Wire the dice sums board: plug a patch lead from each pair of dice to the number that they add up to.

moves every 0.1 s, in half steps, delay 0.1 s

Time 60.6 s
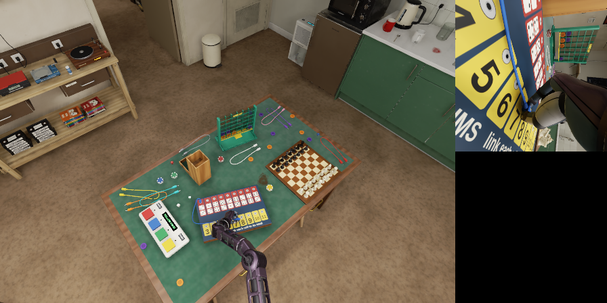C554 R511855386568572510486500599000t512530604i513549606m506537558r492534552l483533546e528792315

Rt502515495r500500498
Rm500500498r500500498l500500498
R499486496i503483493m500500498r500500498l500501498
R499458496
R496428499501502504500t501513496i502485495m500501498r499501498
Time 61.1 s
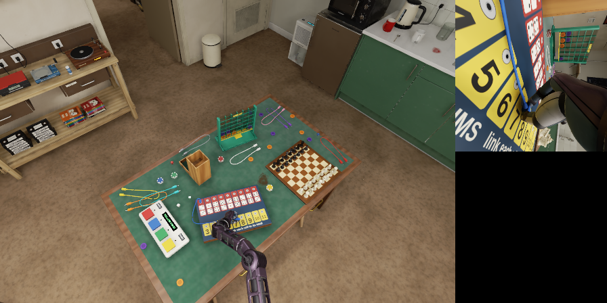C554 R511854386568572510486500599000t512530604i513549606m506537555r492534549l482534544e528792315

R485410498501502512500t501509498i500490497l500501499
R469410500502506522500t501508498i500492498m500501500l500501500
R457416501502508531500t502508497m500500501r500501501l500500501
R449422501504510536500i501491497e494462493
R446426500505508540500m500499501
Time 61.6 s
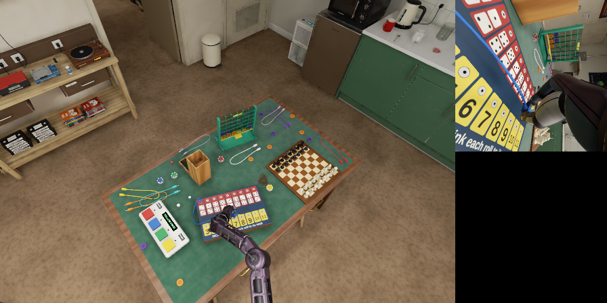C554 R506836387559580508489497599001t512529605i513549607m506538553r491535548l482535543e531782315

R447426502505508542500
R449428501505510540500
R449428501503510541500
R446428500505510540500
R446434500505508540500
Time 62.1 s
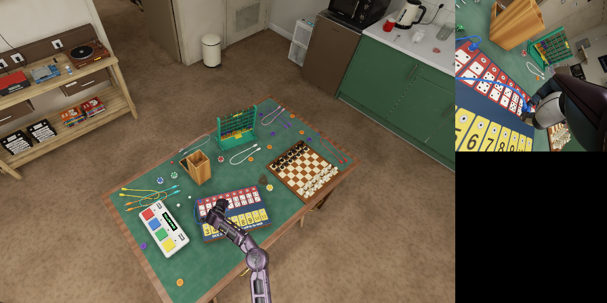C554 R493820387530595508499492600001t513529604i513549606m506537554r492535549l482535544e529775313

R446442500505508540500
R448450499505508542500
R448462498503510543500
R447470496505510540500e493492498
R445478496505510540500
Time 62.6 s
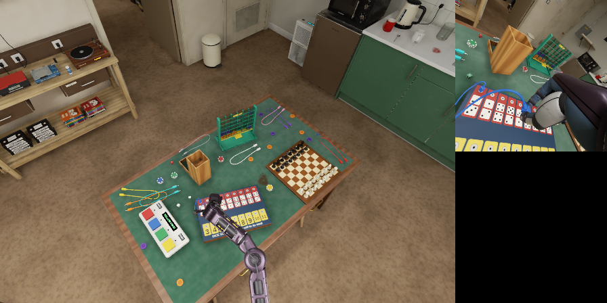C554 R479807388497599510509491599001t513529604i513549606m506537554r492535549l482535544e527772312

R445478496505508540500
R447482496503508543500
R448484498503508543500
R449490497505510542500t501509498m500500501
R456506497505510540500
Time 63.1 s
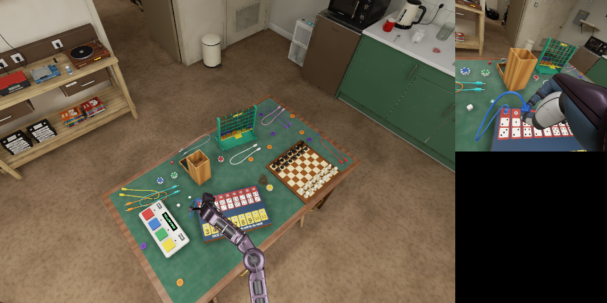C554 R465802388465593514520493598001t513529604i513549606m506537554r492535549l482535544e526773312

R468534496505510540500
R484568496505510540500
R499598496504510538500e547556512
R524608496504516532500e554556508
R550602495504524522500e555548504
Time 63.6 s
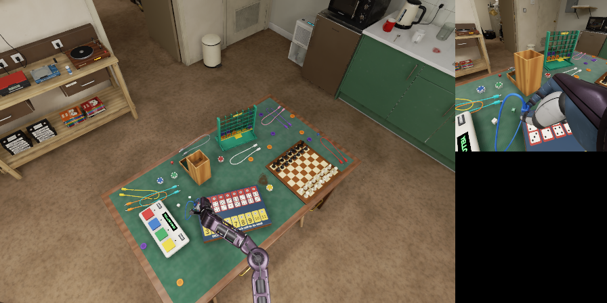C554 R458812388439576521530498595001t513529605i513549606m506537555r492535549l482535544e532781315

R575588494501532512500e558542499
R588578497500538506500
R587568493501538502500
R577560486500534500500i502491497
R564552477499528498500t501511496i502489496m500500499
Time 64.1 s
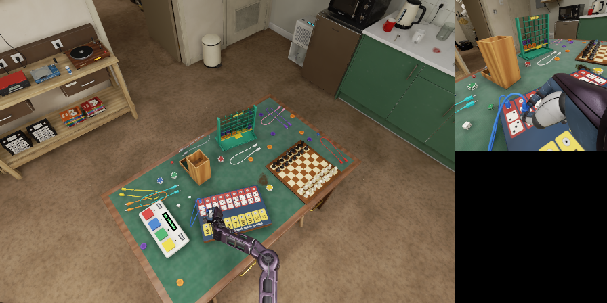C554 R476835388440569540555500583001t513529605i513549606m506537555r492535549l482535544e546793314

R550546472499522498500t501512496i502488496m500501498r500500499
R540538471500516500500t501511497i501489497l500500499
R535536470500514500500t501508498i501492497
R527528476500512500500m500500501l501500500
R515514486r500500501
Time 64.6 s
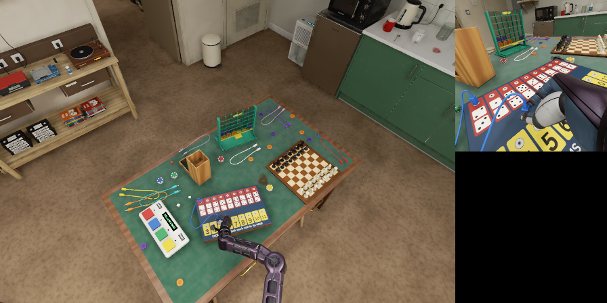C554 R487845383446569548567500574001t513529605i513549606m506538553r492535548l482535543e552797313

hold
hold
hold
R502504499
R502510499e496500501
R502514499501502502500
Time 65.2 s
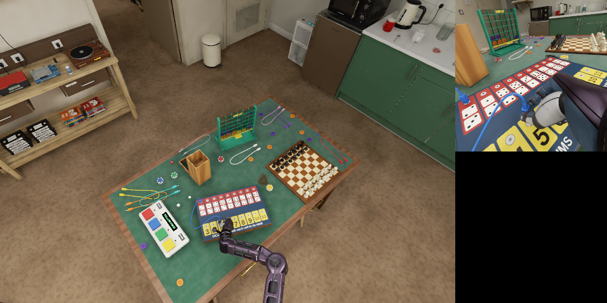C554 R489847381448569550569500572002t512529605i513549606m506538555r492535549l482535544e553798313

R499510498
R499510498
R499506498
R499506498
Rt501509497i502491497l500500501
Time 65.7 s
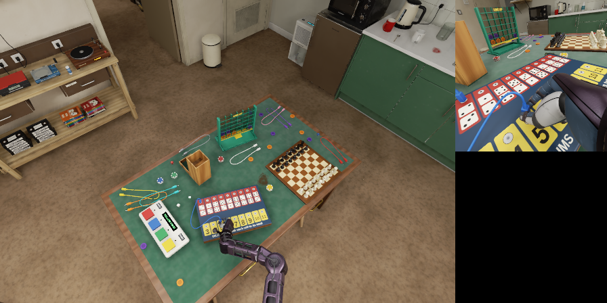C554 R490850381448569550570501572002t513529605i513549606m506538555r492535549l482535544e552799313

R499502498t501511497i502490497
Rt500512496i502488496m500500499r500501499l500500499
Rt500514495i501487495
R499504498t501520492i503480491
R498508499t502527487i505473486
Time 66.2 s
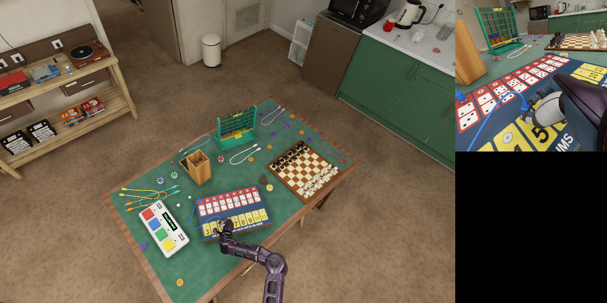C554 R490850381448569550570501572001t513530605i513549606m506538554r492536548l482535543e552799313

R497514497499500498500m500500499r500500499
R497516497i505473486
R497518497l500501500
R497518495
R495522495
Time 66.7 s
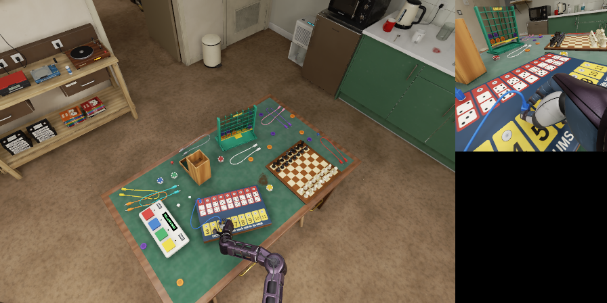C554 R489852381448569551570500572000t514531604i514549606m506538553r492536547l482535543e552800313

R495526495e498520499
R495526495e498522499
hold
hold
R495516497498498499500
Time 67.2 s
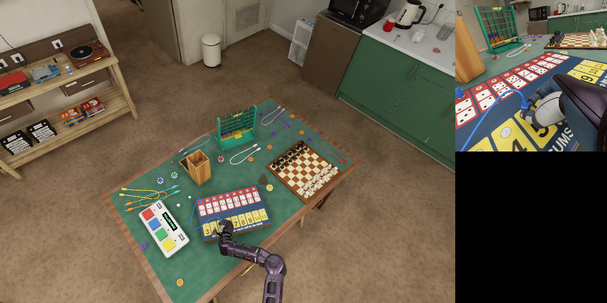C554 R489853381448568552570500571000t515532604i514550606m506538553r492536547l482535543e552802313

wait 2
R498508499t500523490i504473487
R500500500t500516494i503480492
R501500502t500506498i501493498
Rt501500500i501501500
R499502498t501498499i501504500
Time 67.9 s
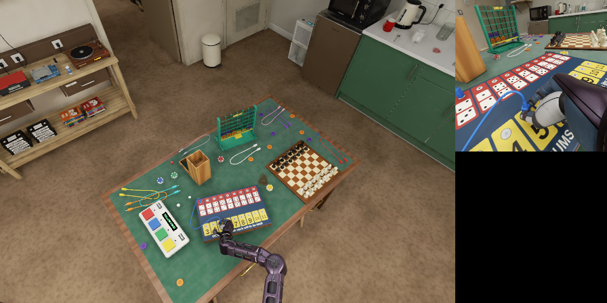C554 R490853381448569551569500572001t514530604i513549606m506538553r492536547l482535543e552802312

Rt500496500i500505500
R498500499t499492499i499508499m500498503r500500501l500498502
Rt498493500i499505499m500500505r500498505l500499502
Rt499496500m500500505r500499504l500498504
R501494496i499500500m499500505
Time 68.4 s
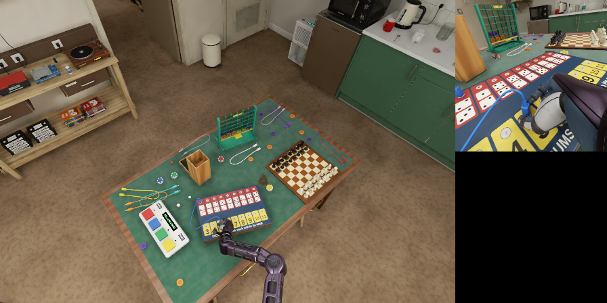C554 R489853381448569550569500572013t513522604i513558605m506537557r492535551l482534545e552802312

R511478487m499500504r500500502
R522454475i500499500m500500502l500500501
R529428469t499501500m500500502r500500502l501500501
R528414472r500500502l501500501
R521414478l500500501e538462488
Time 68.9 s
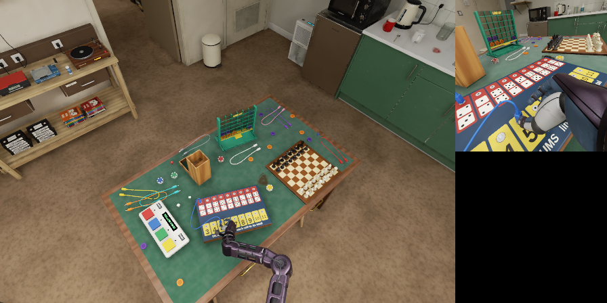C554 R494844377448569550569500572012t513522604i513557605m505537561r492535553l482533548e558799311

R513428486m500500501l500500501
R504456493r500499501l500500502
hold
R499496498
hold
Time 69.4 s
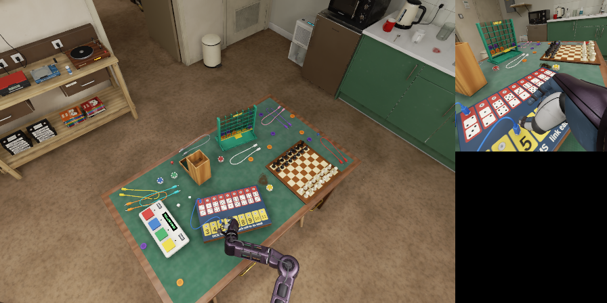C554 R496832375448569550569500572012t512522604i513557605m505536562r492534555l482533550e563793309

hold
R498498501502494491500
R497498503502486483500
R496496507502480475500
R496494507502476470500
R494494510504474468500
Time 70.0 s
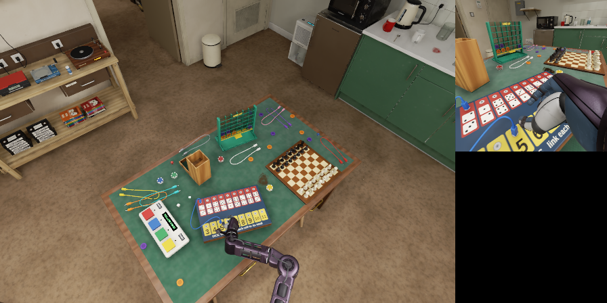C554 R496832376452575546562492578012t512522604i513557605m505536562r492534555l482533550e563792309

R494494508504472468500
R494496510504472468500
R494494510502474468500
R494494510504474468500
R494494508504474468500e492484502
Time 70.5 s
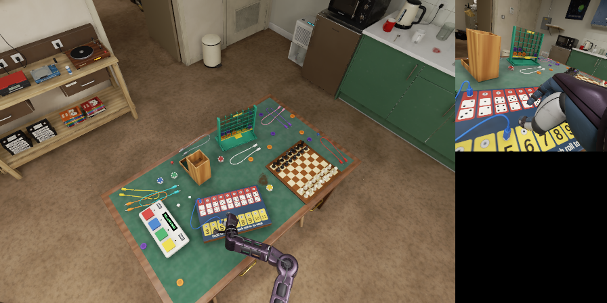C554 R495831378464585539539476589012t512522604i513557605m505536562r492534555l482533550e562791310

R494496508503474466500
R494494508502474468500
R494496508502474468500
R494494508504472468500
R494494508504472468500
